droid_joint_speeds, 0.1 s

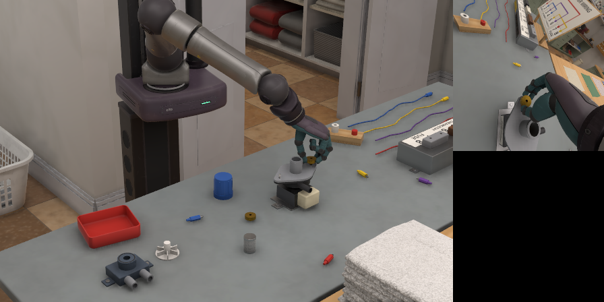R joints 25 55 55 84 -14 39 -58, 591 183 104, 0 0 -100, 28 96 0, 19, tips 14 29 124, 24 63 126, 6 63 125, -9 40 58, -21 39 53. Torso joints 729. Base. Camera 2046 -820 1014, -79 41 -45, 46 89 0

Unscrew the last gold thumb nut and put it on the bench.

[-0.38, 0.52, 0.25, -0.98, -0.24, 1.54, -1.40, 0.96, 0.000, 0.000, 0.000, 0.000, 0.000, 0.000, 0.000, 0.000, 0.000, 0.000, 0.000, 0.000, -0.004, 0.011, -0.014, 0.000, 0.000, 0.000, 0.00]
